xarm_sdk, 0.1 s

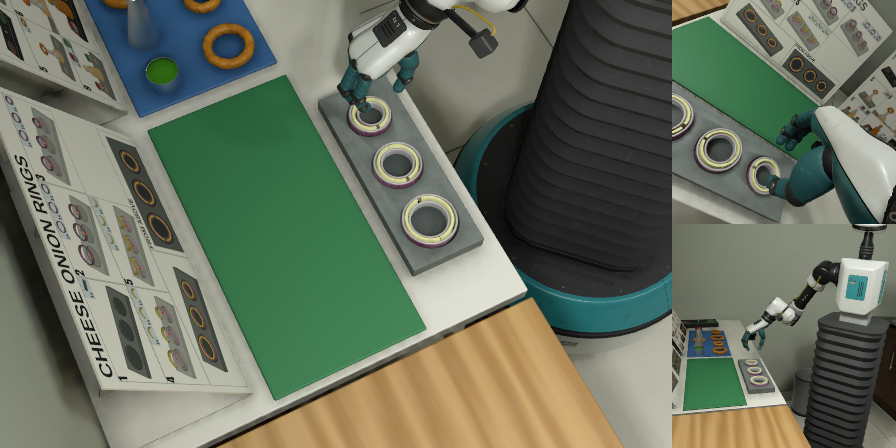R 322 -377 919, 1 0 -100, 70 -71 0, 39, tips 15 19 124, 23 74 125, 6 74 125, -10 40 66, -21 39 59. Base. Camera 1035 -208 2065, -40 -13 -91, -32 95 1
arm.set_servo_cartesian([321.5, -377.4, 918.6, 179.8, -0.3, 44.6])
arm.set_gripper_position(350)
arm.move_thumb(14.7, 19.5, 123.8)
arm.move_index(23.4, 73.7, 125.1)
arm.move_middle(6.5, 74.2, 125.4)
arm.move_ring(-9.7, 40.0, 65.7)
arm.move_little(-20.9, 38.9, 59.0)
base.move(0.0, 0.0, 0.0)

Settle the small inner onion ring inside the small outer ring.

arm.set_servo_cartesian([353.7, -378.0, 959.4, 180.0, -0.2, 44.6])
arm.set_gripper_position(356)
arm.move_thumb(14.8, 18.9, 123.9)
arm.move_index(23.4, 73.9, 125.1)
arm.move_middle(6.4, 73.9, 125.4)
arm.move_ring(-9.7, 40.0, 65.3)
arm.move_little(-20.6, 38.9, 59.1)
base.move(-0.1, -0.1, 0.0)
